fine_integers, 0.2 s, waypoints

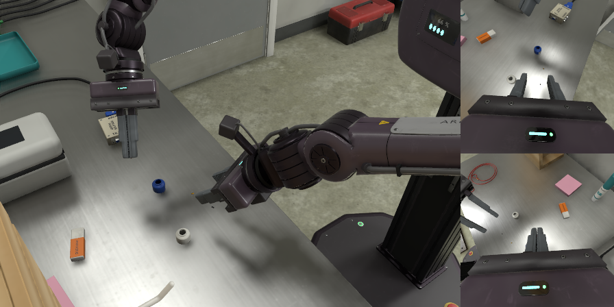R 642 -229 118, 32 61 -73, 87 -49 -3, 1. L 549 -109 79, 29 -64 -71, -91 -42 0, 42. Camera 797 323 653, -39 -59 -70, -83 55 0
64198,-22920,11804,-22540,-12999,-8759,79,54938,-10922,7889,21689,-13893,8887,4236

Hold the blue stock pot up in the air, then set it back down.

62818,-23569,12489,-21131,-14565,-8346,0,56366,-13936,6890,21687,-13870,8924,4236
